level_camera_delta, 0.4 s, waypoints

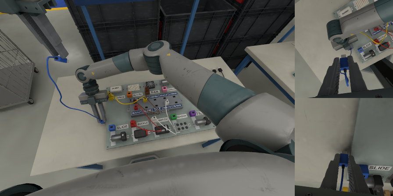R -250 622 253, 10 85 -51, 99 -5 12, 19. L -272 234 316, 0 100 0, 98 0 -20, 19. Base. Head -11 57. Camera 644, 0 84 54, 100 0 0

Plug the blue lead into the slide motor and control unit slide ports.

R508433503500500500481 L499511482496497501481 B500500500
